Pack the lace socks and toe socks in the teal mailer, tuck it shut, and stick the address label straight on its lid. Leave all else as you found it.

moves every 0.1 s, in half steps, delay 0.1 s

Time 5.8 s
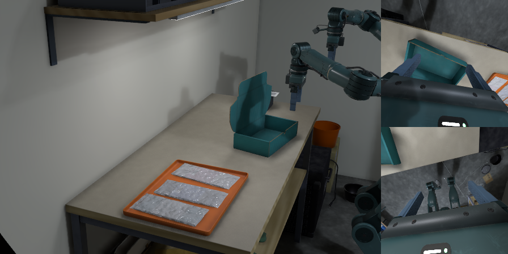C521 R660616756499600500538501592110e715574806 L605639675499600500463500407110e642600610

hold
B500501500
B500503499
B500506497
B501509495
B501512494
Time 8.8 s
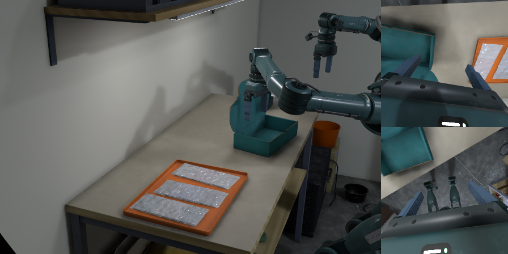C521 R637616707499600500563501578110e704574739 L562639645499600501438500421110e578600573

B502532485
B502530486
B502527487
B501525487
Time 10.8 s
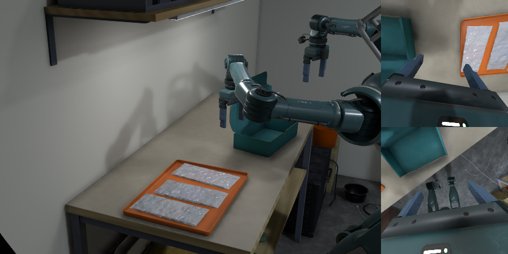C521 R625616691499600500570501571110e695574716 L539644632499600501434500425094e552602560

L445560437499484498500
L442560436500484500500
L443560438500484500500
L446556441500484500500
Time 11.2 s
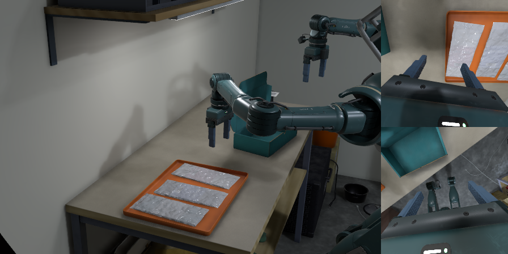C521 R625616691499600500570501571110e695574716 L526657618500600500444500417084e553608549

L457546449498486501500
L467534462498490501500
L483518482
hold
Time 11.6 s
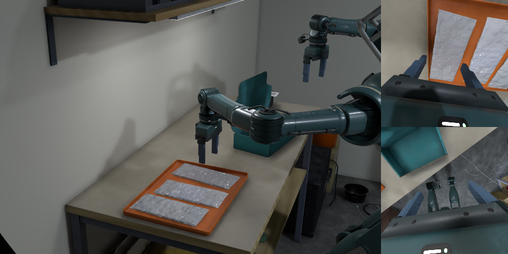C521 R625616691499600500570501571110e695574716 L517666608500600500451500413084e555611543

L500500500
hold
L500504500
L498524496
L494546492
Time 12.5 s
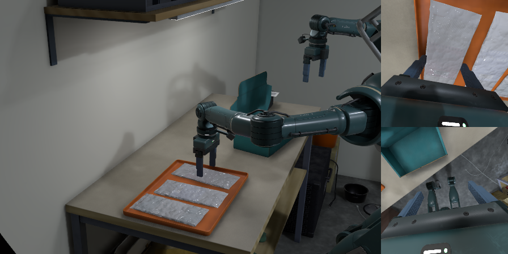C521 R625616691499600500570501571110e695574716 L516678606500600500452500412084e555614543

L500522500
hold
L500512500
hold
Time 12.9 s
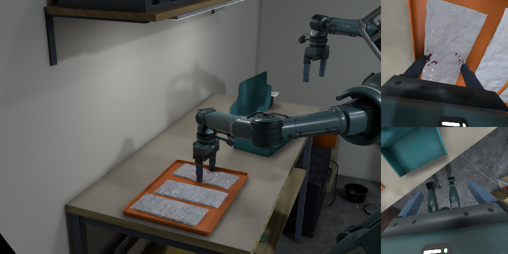C521 R625616691499600500570501571110e695574716 L516682606500600500452500412084e555615543

hold
L502510499
L501506497
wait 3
L502506499500500500490
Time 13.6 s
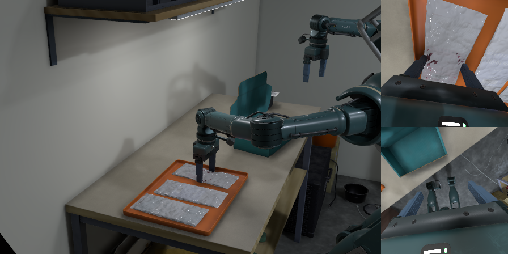C521 R625616691499600500570501571110e695574716 L516682606500600500452500412084e555615543

L502506499500500500490
L500506500499500498490
L500506500499500498490
L502506499500500500490
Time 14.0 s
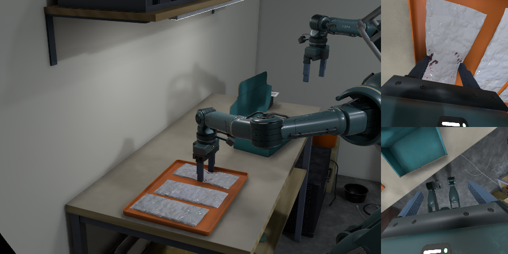C521 R625616691499600500570501571110e695574716 L516682606500600500452500412068e555615543

L501506497500500500490
L501506497499500498490
L501506497499500498490
L500506500500500500490
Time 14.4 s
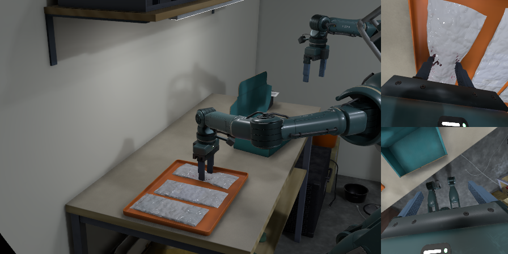C521 R625616691499600500570501571110e695574716 L516682606500600500452500412049e555615543

L500506500500500500490
L502506499500500500490
L502506499499500498490
L501506497499500498490
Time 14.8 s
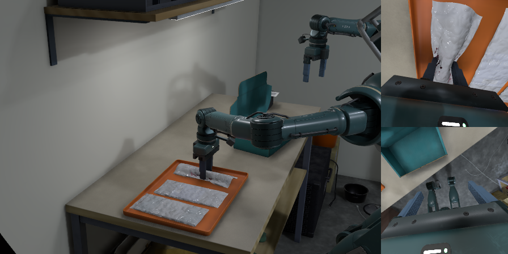C521 R625616691499600500570501571110e695574716 L516682606500600501452500412031e555615543

L499506498500500500490
L499506498500500500490
L502506499497500499490
hold
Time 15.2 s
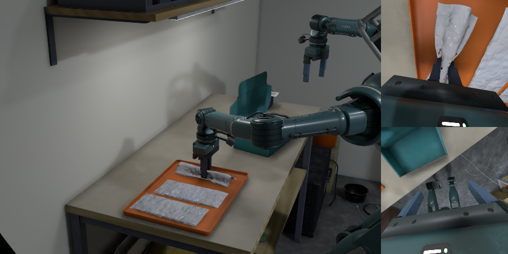C521 R625616691499600500570501571110e695574716 L516682606500600501452500412013e555615543

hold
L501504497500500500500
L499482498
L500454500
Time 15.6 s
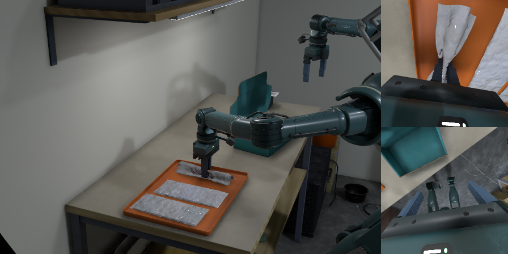C521 R625616691499600500570501571110e695574716 L516682606500600500452500412010e555615543

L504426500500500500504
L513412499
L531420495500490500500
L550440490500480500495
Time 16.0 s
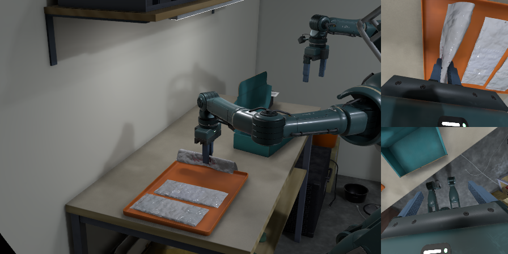C521 R625616691499600500570501571110e695574716 L518665606500600500453500412015e556612541

L571460487500470500500
L586474487499466498493
L591480487499464498500
L588484490499464498500
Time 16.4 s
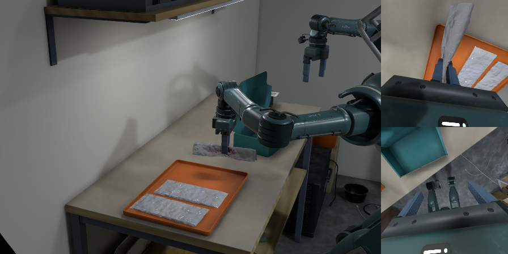C521 R625616691499600500570501571110e695574716 L534657603500600500474500403010e559610533

L556492496499478498500
L518498501
hold
L500500500500500500504
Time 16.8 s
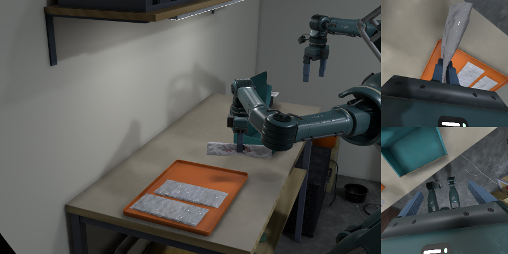C521 R625616691499600500570501571110e695574716 L544656602500600500487500401010e561610529

L503500501500498500500
L515498504500492500500
L530494508500486500496
L537492509500482500500
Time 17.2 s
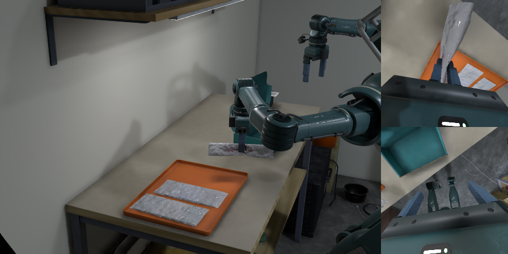C521 R625616691499600500570501571110e695574716 L546655603500600500492500400014e561610530

L538494511500480500500
L545494526500474500500
L550494541500466500500
L545494559500464500500
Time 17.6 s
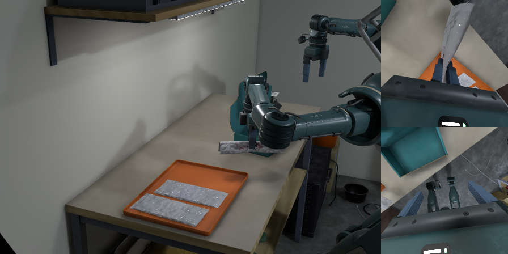C521 R625616691499600500570501571110e695574716 L556654607500600500510500400010e560609532

L536496574500464500500
L529500586499462498504e471484590
L523502593499462498500
L518502595500464500500
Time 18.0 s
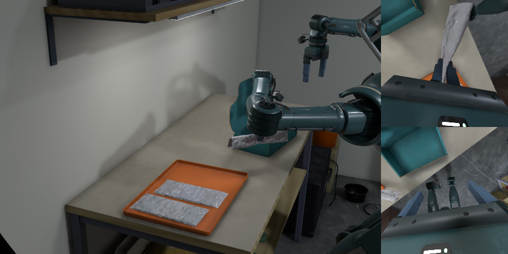C521 R625616691499600500570501571110e695574716 L563653624500600499537499407014e554607548

L518502597501464502496
L520502596501464502500
L520502596502464499500
L518502597502462499500
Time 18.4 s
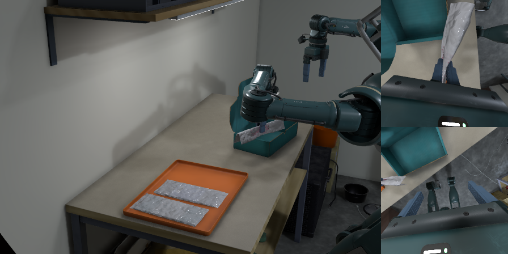C521 R625616691499600500570501571110e695574716 L568654646500600499561499421010e551605570

L518502597501464502500
L522502596501468502500
L523502593503474501504
L522502576502484499500
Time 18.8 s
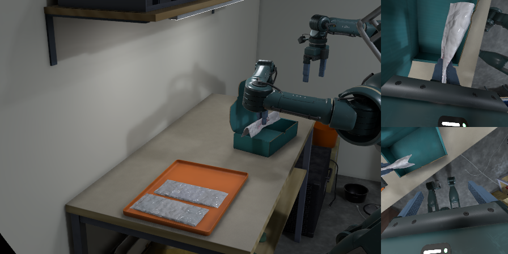C521 R625616691499600500570501571110e695574716 L572654667500600499579500439010e555605592

L519502555
L511502528501500502496
hold
L500500500
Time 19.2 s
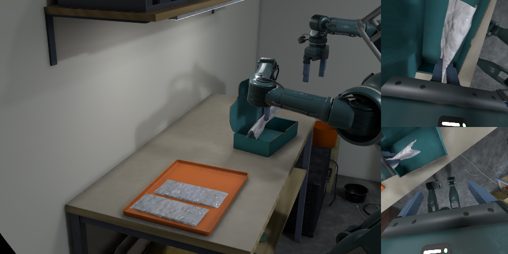C521 R625616691499600500570501571110e695574716 L576655677500600500582500443011e560605604

hold
hold
hold
hold
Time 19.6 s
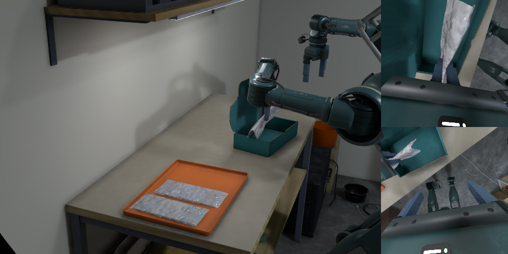C521 R625616691499600500570501571110e695574716 L576654677500600500582500443011e560605604

hold
hold
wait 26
L510506517
L521514536
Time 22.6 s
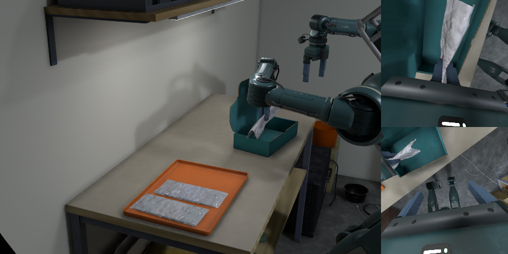C521 R625616691499600500570501571110e695574716 L576654677500600500582500443011e560605604

L528528551
L530540555
L519558542503500503500
L505572524506500508500
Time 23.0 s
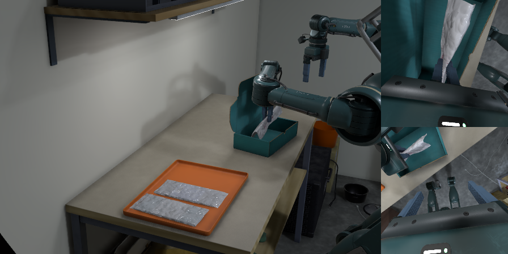C521 R625616691499600500570501571110e695574716 L581660687500600500582500443011e566608614

L497572512506500508500e502524504
L496562506505500506500
L496550502
L498538501
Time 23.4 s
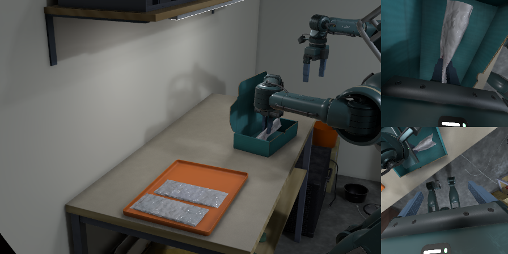C521 R625616691499600500570501571110e695574716 L581675691494600503582507443011e568613616

L498520501
hold
hold
L499500498500500500540
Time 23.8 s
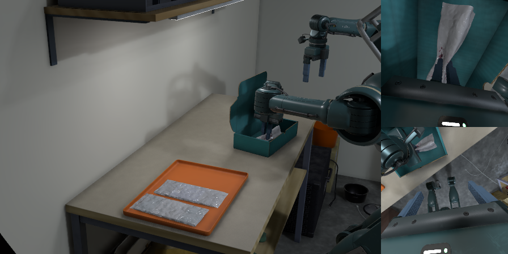C521 R625616691499600500570501571110e695574716 L581680691494600504582507443011e568616616

L500500500500500500540
L500500500500500500540
L500502500500500500540
L500500500500500500540
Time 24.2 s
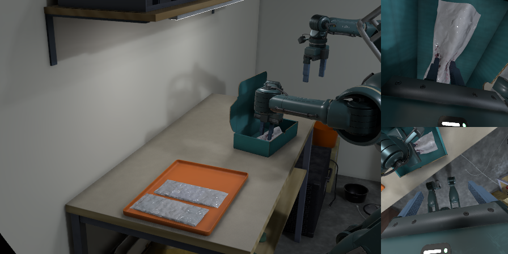C521 R625616691499600500570501571110e695574716 L581680691494600504582507443030e568616616

L500500500500500500540
L500500500500500500536
hold
hold
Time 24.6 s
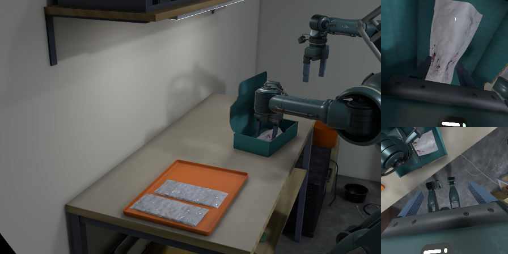C521 R625616691499600500570501571110e695574716 L581680691494600504582507443066e568616616

hold
hold
L504482498
L506454495
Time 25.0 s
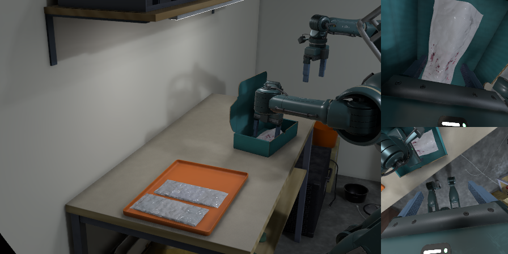C521 R625616691499600500570501571110e695574716 L581680691494600504582507443084e568616616

L497438479
L480438456
L465448433
L452460421
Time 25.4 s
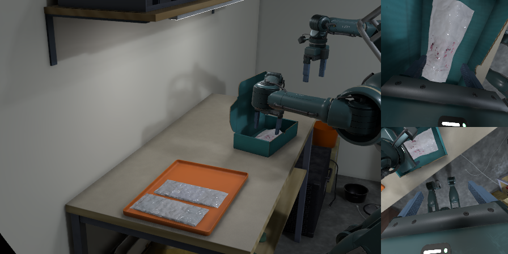C521 R625616691499600500570501571110e695574716 L580669686494600504582507443084e564610611

L445470415499496498500
L444476411499492498500
L442484412499484498500
L440490413499472498500
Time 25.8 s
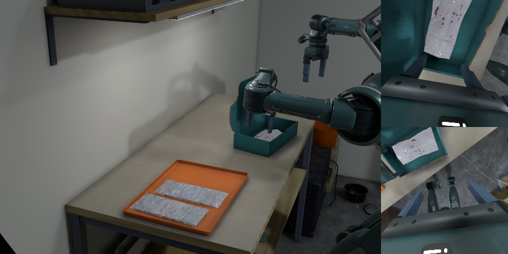C521 R625616691499600500570501571110e695574716 L568662667494600504584507445084e555607591

L437496412499464498500
L437502412501462497500
L437504412501462497500
L437504412499462498500e503502415
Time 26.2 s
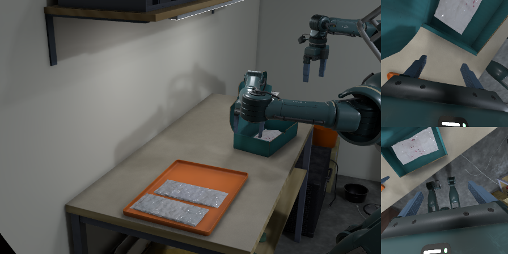C521 R625616691499600500570501571110e695574716 L555660648495600504594506468084e551607571

L436502413499462498500e508500417
L436502415499462498500e512500422
L437504412499462498500
L437502412499462498500
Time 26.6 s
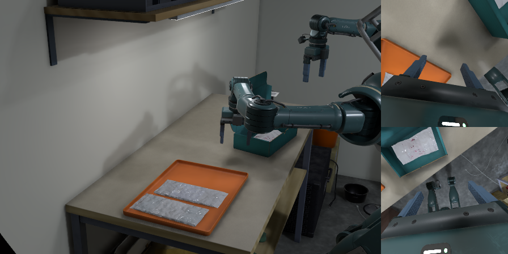C521 R625616691499600500570501571110e695574716 L541661628496600503600504496084e553608552

L437502412499464498500
L436502413499462498500
L436502413499462498500
L437504412499462498500
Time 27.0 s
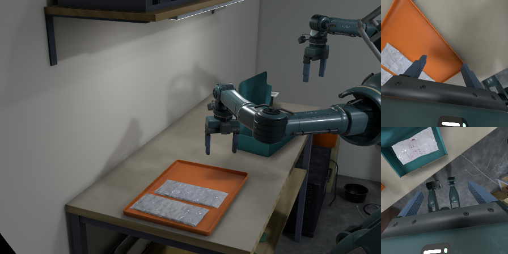C521 R625616691499600500570501571110e695574716 L527662609497600502597502525084e557610538

L437504412499462498500
L436502413500464500500
L436502413500464500500
L437502412497462499500
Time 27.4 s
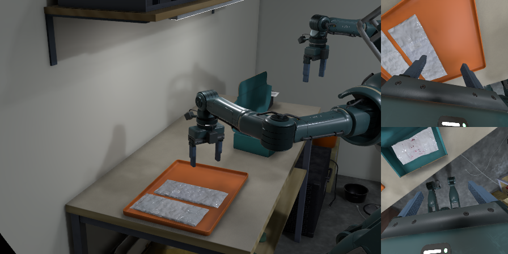C521 R625616691499600500570501571110e695574716 L513662589498600502586500552084e561611530

L437502410497462499500
L436504413499462498500
L436504415500462500500e497496508
L436502415498464501500e494492516
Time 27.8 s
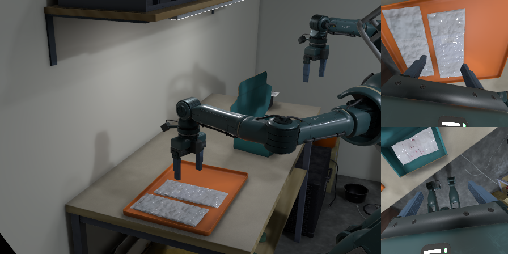C521 R625616691499600500570501571110e695574716 L499663569500600501567499574084e562611528

L445502424498468501500
L455502441498474501500
L473500464498484501500
L490500487
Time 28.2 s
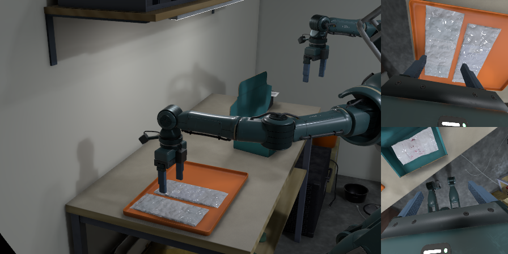C521 R625616691499600500570501571110e695574716 L487663553500600501547499588084e560611532

hold
hold
L500504500
L501528497500498500500
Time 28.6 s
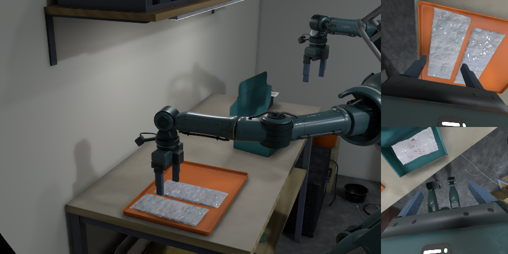C521 R625616691499600500570501571110e695574716 L486663551500600500545500590084e559610533

L503554497
L503566497
L503566497
L503556497
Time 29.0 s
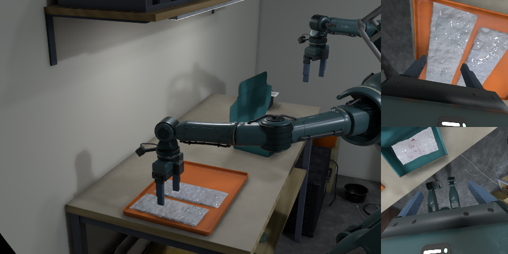C521 R625616691499600500570501571110e695574716 L486673550500600500544500590084e559613533

L501540497
L500522500500498500500
hold
hold
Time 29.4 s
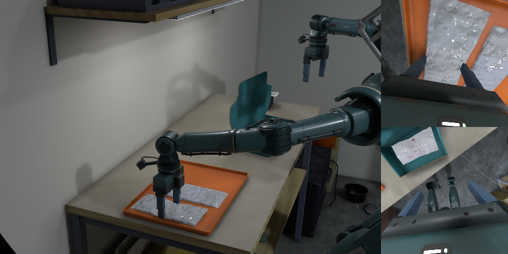C521 R625616691499600500570501571110e695574716 L487682550500600500543500590084e559616533

hold
L500504500500502500490
L498504501500502500490
L498504501500500500490
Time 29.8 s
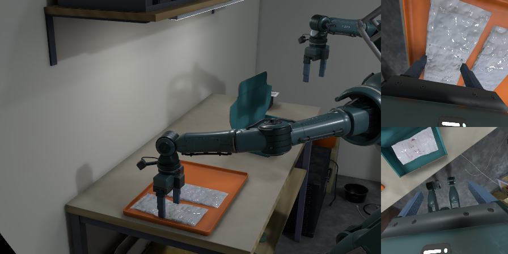C521 R625616691499600500570501571110e695574716 L487682550500600500543500590078e559616533

L500504500500500500490
L500504500500500500490
L500504500499500498490
L501504502499500498490
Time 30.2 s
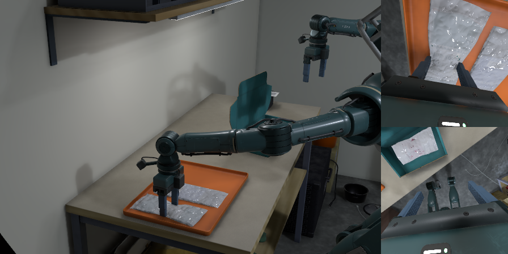C521 R625616691499600500570501571110e695574716 L487682550499600500543500590059e559616533

L501504502500500500490
L500504500500500500490
L500504500500500500490
L500504500500500500490
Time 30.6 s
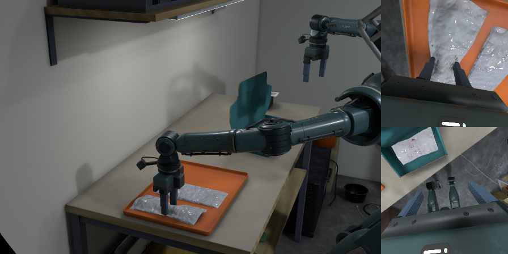C521 R625616691499600500570501571110e695574716 L487682550500600500543500590041e559616533

L500504500500500500490
L499504498499500498490
L499504498499500498490
L500506500500500500490
